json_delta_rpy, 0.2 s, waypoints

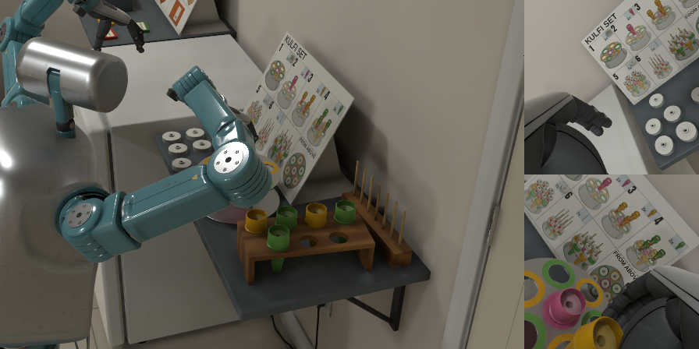R 506 -75 173, 0 0 -100, 99 13 0, 36, tips 15 21 124, 22 71 125, 4 72 125. L 394 338 274, 0 0 -100, -100 0 0, 96, tips 15 12 123, 21 -106 124, 4 -106 125. Base. Camera -169 -1404 1055, 42 74 -53, 88 -48 3

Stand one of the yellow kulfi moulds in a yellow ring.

{"right": {"position": {"x": 0.0, "y": 0.0, "z": -34.0}, "rotation": {"roll": 0.0, "pitch": 0.1, "yaw": 0.0}, "grip": 0.22, "thumb": {"thumb_x": 1.2, "thumb_y": 19.8, "thumb_z": -4.9}, "index": {"index_x": -0.7, "index_y": -11.8, "index_z": -3.0}, "middle": {"middle_x": 0.3, "middle_y": -8.0, "middle_z": -2.1}}, "left": {"position": {"x": 0.3, "y": 0.0, "z": -0.2}}, "base": {"forward": 0.1, "left": 0.0, "turn_left": 0.0}}
